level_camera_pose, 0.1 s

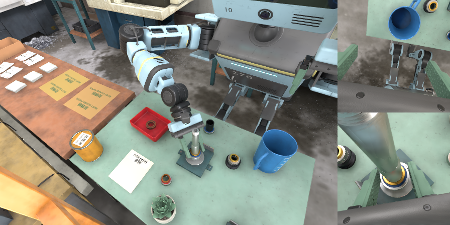R 40 561 313, 28 71 -65, -90 -4 -43, 45. L 330 318 303, 0 100 0, -80 0 59, 110. Base. Camera 625, -7 74 66, 100 9 0
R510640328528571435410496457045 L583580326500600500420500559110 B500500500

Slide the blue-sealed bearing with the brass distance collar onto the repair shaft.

R510641328533571437410504457035 L582580326
